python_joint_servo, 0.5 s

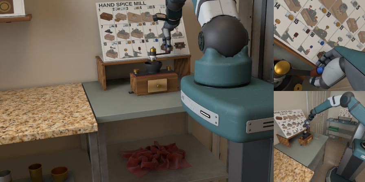R joints 100 47 70 26 0, -50 -711 1025, 0 0 -100, -17 -98 0, 34, tips 15 22 124, 21 71 125, 4 71 125. Torso joints 672. Base. Camera 468 748 1273, -23 -93 -28, -97 25 -5
arm.servo_j([1.745, 0.817, 1.221, 0.462, 0.002])
arm.gripper.move(0.034)
arm.move_thumb(0.015, 0.022, 0.124)
arm.move_index(0.021, 0.071, 0.125)
arm.move_middle(0.004, 0.071, 0.125)
torso.move(0.672)
base.move(0.000, 0.000, 0.000)

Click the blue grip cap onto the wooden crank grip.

arm.gripper.move(0.021)
arm.move_thumb(0.015, 0.029, 0.124)
arm.move_index(0.021, 0.064, 0.125)
arm.move_middle(0.004, 0.063, 0.125)
